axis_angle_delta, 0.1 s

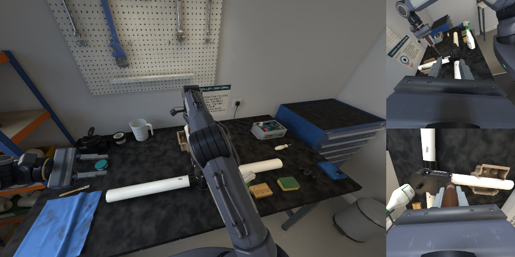R 602 -135 290, 0 1 -100, 98 19 0, 27. L 404 210 374, 14 -94 -30, -88 3 -48, 42. Base. Camera 58 -18 745, 78 -18 -61, -23 -97 0

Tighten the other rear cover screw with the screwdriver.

right position: 0.0 0.0 0.0; rotation: 0.00 0.00 1.00 30.5; gripper: 0.0
left position: 0.0 0.0 0.0; rotation: 0.35 -0.03 0.93 0.1
base: 0.0 0.0 0.0
